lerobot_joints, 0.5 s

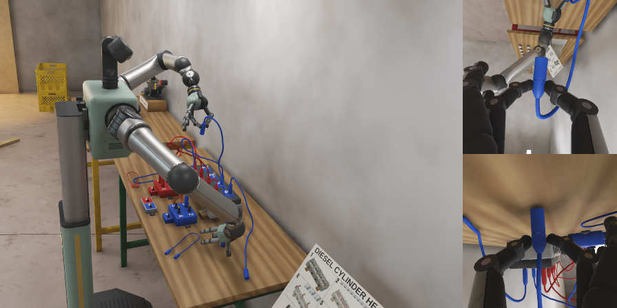R joints 59 72 -101 85 -26 37 -59, 461 -346 45, 16 72 -68, -97 22 1, 20, tips 0 -20 143, 23 90 138, 0 18 145, -23 91 138. L joints 115 21 -85 115 -42 14 24, 396 -191 513, 0 -75 -66, 100 1 0, 11, tips 0 14 144, 23 -77 145, 0 -15 146, -23 -77 145. Torso joints 884. Base. Camera -190 -1623 1026, 42 82 -38, 90 -42 9
{"right_j1.pos": 59.4, "right_j2.pos": 71.9, "right_j3.pos": -101.4, "right_j4.pos": 84.9, "right_j5.pos": -26.4, "right_j6.pos": 36.8, "right_j7.pos": -58.6, "right_grip.pos": 16, "right_thumb_x.pos": 0.0, "right_thumb_y.pos": -19.7, "right_thumb_z.pos": 142.5, "right_index_x.pos": 23.0, "right_index_y.pos": 90.0, "right_index_z.pos": 138.3, "right_middle_x.pos": 0.0, "right_middle_y.pos": 17.6, "right_middle_z.pos": 145.3, "right_ring_x.pos": -23.0, "right_ring_y.pos": 91.3, "right_ring_z.pos": 138.4, "left_j1.pos": 115.2, "left_j2.pos": 20.9, "left_j3.pos": -84.8, "left_j4.pos": 114.9, "left_j5.pos": -42.0, "left_j6.pos": 14.3, "left_j7.pos": 23.9, "left_grip.pos": 9, "left_thumb_x.pos": 0.0, "left_thumb_y.pos": 13.8, "left_thumb_z.pos": 144.4, "left_index_x.pos": 23.0, "left_index_y.pos": -77.5, "left_index_z.pos": 145.0, "left_middle_x.pos": 0.0, "left_middle_y.pos": -15.0, "left_middle_z.pos": 146.0, "left_ring_x.pos": -23.0, "left_ring_y.pos": -77.2, "left_ring_z.pos": 145.3, "t1.pos": 884.3, "forward.pos": 0.0, "left.pos": 0.0, "turn_left.pos": 0.0}

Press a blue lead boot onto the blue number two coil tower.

{"right_j1.pos": 59.6, "right_j2.pos": 72.3, "right_j3.pos": -101.5, "right_j4.pos": 84.4, "right_j5.pos": -26.9, "right_j6.pos": 37.6, "right_j7.pos": -59.2, "right_grip.pos": 21, "right_thumb_x.pos": 0.0, "right_thumb_y.pos": -23.1, "right_thumb_z.pos": 144.7, "right_index_x.pos": 23.0, "right_index_y.pos": 102.1, "right_index_z.pos": 129.7, "right_middle_x.pos": 0.0, "right_middle_y.pos": 21.0, "right_middle_z.pos": 146.3, "right_ring_x.pos": -23.0, "right_ring_y.pos": 98.0, "right_ring_z.pos": 132.9, "left_j1.pos": 115.2, "left_j2.pos": 21.0, "left_j3.pos": -84.8, "left_j4.pos": 114.9, "left_j5.pos": -42.0, "left_j6.pos": 14.2, "left_j7.pos": 23.9, "left_grip.pos": 0, "left_thumb_x.pos": 0.0, "left_thumb_y.pos": -4.8, "left_thumb_z.pos": 135.9, "left_index_x.pos": 23.0, "left_index_y.pos": -77.6, "left_index_z.pos": 144.9, "left_middle_x.pos": 0.0, "left_middle_y.pos": 15.5, "left_middle_z.pos": 129.3, "left_ring_x.pos": -23.0, "left_ring_y.pos": -76.8, "left_ring_z.pos": 146.0, "t1.pos": 884.4, "forward.pos": 0.0, "left.pos": -0.1, "turn_left.pos": 0.0}
